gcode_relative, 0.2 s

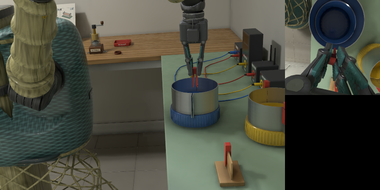R 587 -202 203, 0 0 -100, 99 -13 0, 13. Camera 516 -1275 537, -9 93 -36, 100 6 -8

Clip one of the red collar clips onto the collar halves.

G91 G1 X-2.2 Y-4.1 Z-1.6 A0.3 B0.0 C-0.2 S0.0
